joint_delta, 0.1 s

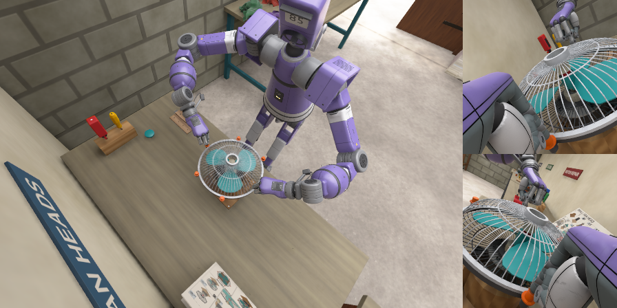R joints 83 55 -79 105 112 -40 -41, 450 -75 203, 0 32 -95, 29 91 30, 0, tips 21 44 80, 17 48 124, 6 43 74, -10 40 67. L joints 31 53 -5 104 96 -69 -42, 441 237 203, 8 -31 -95, -51 80 -30, 0, tips 21 -44 81, 17 -47 124, 6 -44 75, -10 -40 66. Torso joints 493. Base. Camera 806 340 1040, -41 -30 -86, -70 71 8

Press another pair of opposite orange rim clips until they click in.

R492491494486494499492500t500500501i500501500m500500501r500500500 L502492487486489499490500t500500500i499497501m500500500r500501501 T498 B500500500
